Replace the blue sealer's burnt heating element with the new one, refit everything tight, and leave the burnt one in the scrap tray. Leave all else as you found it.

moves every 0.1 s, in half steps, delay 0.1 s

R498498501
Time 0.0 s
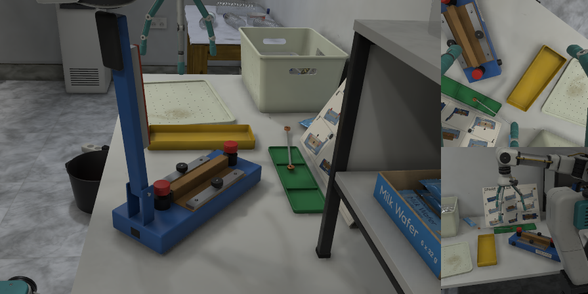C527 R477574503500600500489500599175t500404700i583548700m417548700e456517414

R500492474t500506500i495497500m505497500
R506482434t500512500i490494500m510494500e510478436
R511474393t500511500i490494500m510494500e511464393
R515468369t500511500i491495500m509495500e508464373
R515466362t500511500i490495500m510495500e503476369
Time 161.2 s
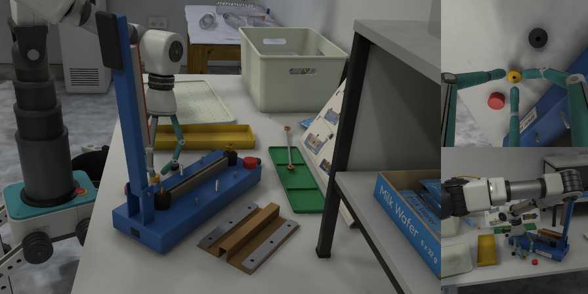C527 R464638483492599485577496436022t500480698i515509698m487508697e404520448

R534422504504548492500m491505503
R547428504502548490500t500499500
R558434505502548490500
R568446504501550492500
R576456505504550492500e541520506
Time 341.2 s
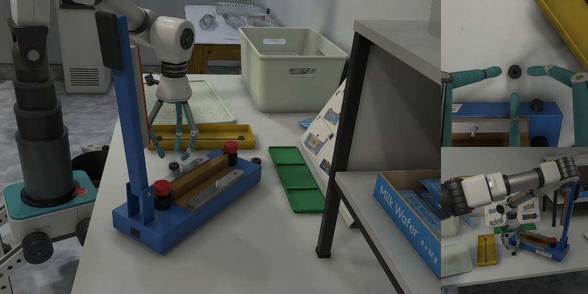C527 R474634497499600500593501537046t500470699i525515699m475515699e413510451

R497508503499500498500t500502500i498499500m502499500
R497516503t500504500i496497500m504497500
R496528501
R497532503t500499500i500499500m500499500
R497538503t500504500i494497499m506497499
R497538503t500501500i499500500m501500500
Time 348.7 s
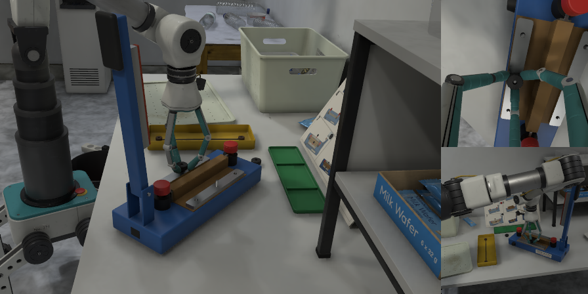C527 R480628470500600500546500411019t500485699i514509699m486509699e403507449

R500498503501648502500e502512499
R498498501501648502500
R498498501500640500500
R498498501500604500500e502512499
hold
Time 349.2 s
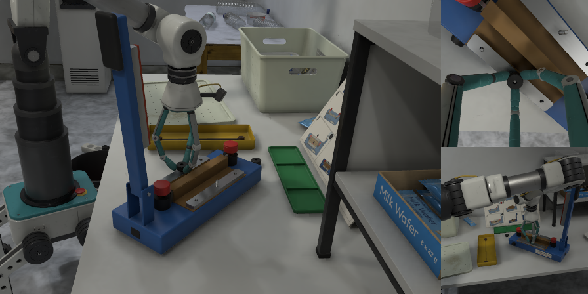C527 R481628470500600500452500412019t500485699i514508699m486509699e403508449

hold
Rm513490495
hold
hold
R498500501500498500500t500505499i492496497m507495498
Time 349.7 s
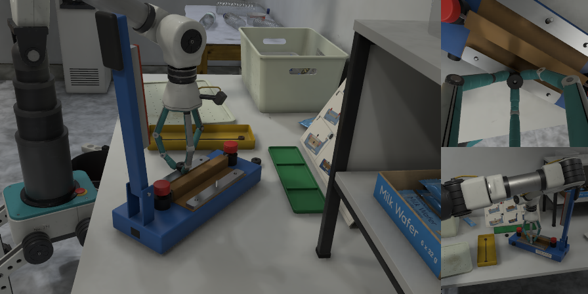C527 R481628470500600500437500422019t500485699i514508699m486509699e402509449

R498500504500486500500t500501500i500500501m500501500
R497498503500448500500t500499500i501500500m499501500
R498498501500406500500t500498500i501501500m499501500
R498498501500372500500t500498500i501500499m498501500e508496501
R498498501499358498500t500497500i502500500m498501500
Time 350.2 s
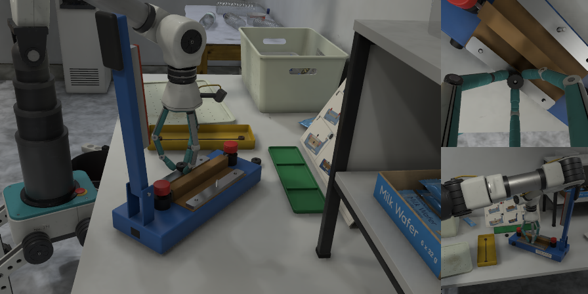C527 R480628470500600500463500407024t500482699i516510700m484510699e403508449

R498496501499352498500i502501500
R498496501499350498500t500498500i502501500e507496502
R498496501500350500500t500498500m499500500
R498498501500350500500
R498496501500350500500m499500500e508498501
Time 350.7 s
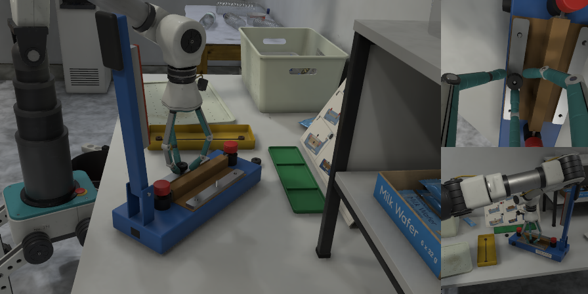C527 R481628470500600500558500418030t500479700i519511700m482511699e404506449

R498496501500350500500
R498496501500350500500
R497498500500350500500e506500501
R498498501499350498500
R498498501499350498500
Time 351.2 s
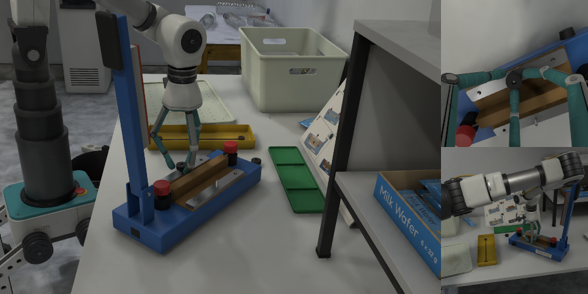C527 R481627470500600501600500506030t500478700i519511700m482511699e405505450

R497496503499350498500e507496502
R497496503500348500500
R497496503500348500500
R498496501500350500500e508498501
R498498501499350498500
